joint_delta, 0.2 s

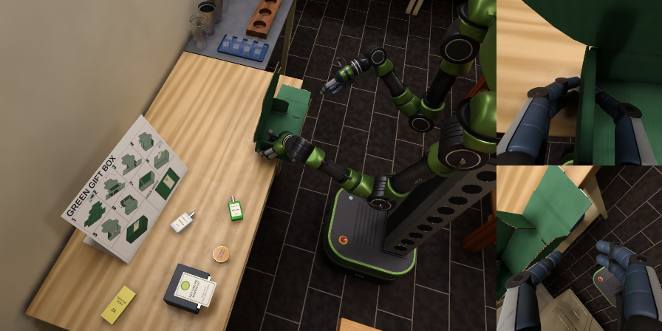R joints 14 -12 142 44 -83 126, 457 -211 956, 42 9 -91, -59 -73 -34, 51, tips 0 -35 146, 12 33 147, -12 33 147. L joints -2 8 106 39 -75 80, 648 136 892, 67 2 -75, 1 -100 -2, 7, tips 0 18 145, 12 -6 146, -12 -7 145. Torso joints 577. Base. Camera 492 935 2089, 14 -51 -85, -95 -30 3

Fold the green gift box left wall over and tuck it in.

R503494495509510478525t500488500i500513500m500512500 L500503518496484514508t500505500i500491500m500491500 B500500500
